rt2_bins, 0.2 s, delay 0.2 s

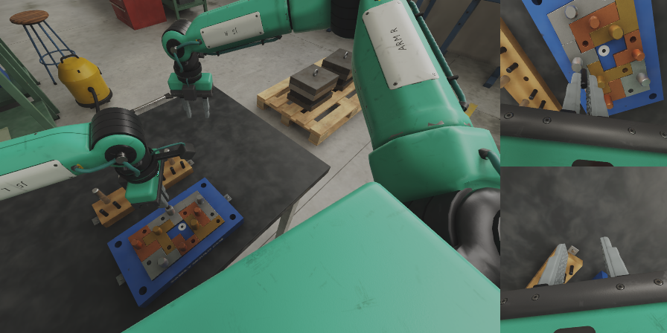R 660 -167 148, 1 1 -100, -50 -87 -1, 45. L 430 17 127, 1 0 -100, -93 37 -1, 9. Base. Camera 121 -38 570, 52 -31 -79, -50 -86 0

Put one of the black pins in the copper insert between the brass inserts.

0 128 128 128 128 128 128 151 105 124 117 127 128 142 255 128 128 128
